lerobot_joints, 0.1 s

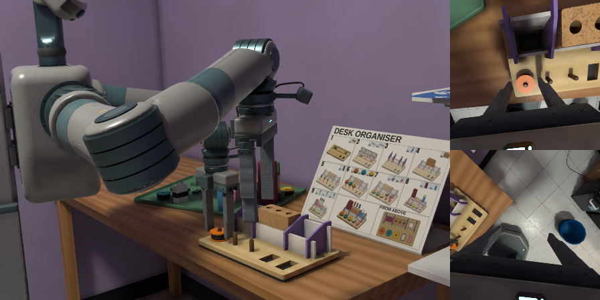R joints 86 93 -66 132 -76 105 -100, 349 -481 971, 0 0 -100, -63 -78 0, 128. L joints 81 13 -97 117 78 -86 123, 435 -33 764, 0 0 -100, 30 -95 0, 70. Torso joints 611. Base. Camera -61 -1362 1269, 36 91 -20, 93 -37 -4
{"right_j1.pos": 86.2, "right_j2.pos": 92.7, "right_j3.pos": -66.0, "right_j4.pos": 132.2, "right_j5.pos": -76.3, "right_j6.pos": 104.6, "right_j7.pos": -99.8, "right_grip.pos": 100, "left_j1.pos": 80.7, "left_j2.pos": 12.5, "left_j3.pos": -96.9, "left_j4.pos": 116.7, "left_j5.pos": 77.9, "left_j6.pos": -86.1, "left_j7.pos": 122.6, "left_grip.pos": 54, "t1.pos": 610.9, "forward.pos": 0.0, "left.pos": 0.0, "turn_left.pos": 0.0}

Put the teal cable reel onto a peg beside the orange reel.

{"right_j1.pos": 86.3, "right_j2.pos": 92.7, "right_j3.pos": -66.0, "right_j4.pos": 132.3, "right_j5.pos": -76.3, "right_j6.pos": 104.6, "right_j7.pos": -99.8, "right_grip.pos": 100, "left_j1.pos": 84.4, "left_j2.pos": 15.7, "left_j3.pos": -93.9, "left_j4.pos": 120.8, "left_j5.pos": 82.7, "left_j6.pos": -88.1, "left_j7.pos": 120.9, "left_grip.pos": 54, "t1.pos": 611.0, "forward.pos": 0.1, "left.pos": -0.1, "turn_left.pos": 0.0}
